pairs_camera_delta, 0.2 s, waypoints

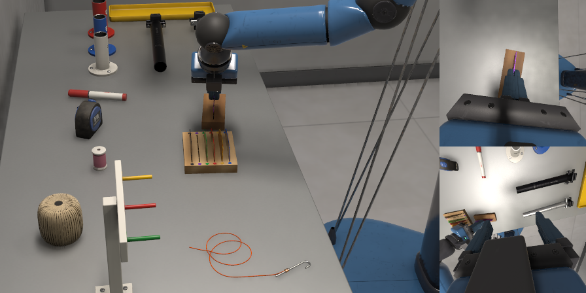R -124 -398 1642, -2 83 55, -6 -55 83, 94. L -12 -120 1608, -1 45 89, 100 3 0, 0. Camera 854, 2 -83 -55

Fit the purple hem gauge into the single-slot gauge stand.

R: position x=+0 y=+0 z=+0 | L: position x=+0 y=+4 z=+3 rotation rx=+0.0 ry=+0.4 rz=+0.2 grip=-1
